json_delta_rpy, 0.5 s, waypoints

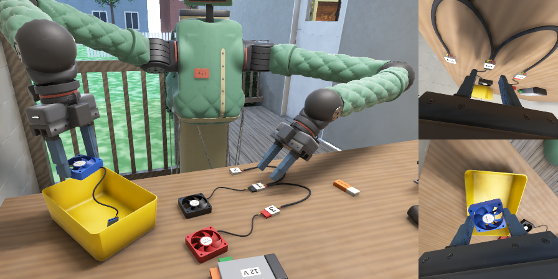R 871 -365 137, 6 10 -99, -87 50 0, 59. L 788 48 48, 18 -66 -73, 96 26 0, 45. Camera 1375 -192 390, -91 14 -39, 14 99 2

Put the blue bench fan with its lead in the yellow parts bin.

{"right": {"position": {"x": -23.6, "y": -4.1, "z": -80.4}, "rotation": {"roll": 0.1, "pitch": 0.1, "yaw": 0.0}, "grip": 0.44}, "left": {"position": {"x": 0.3, "y": -0.1, "z": -0.5}}}
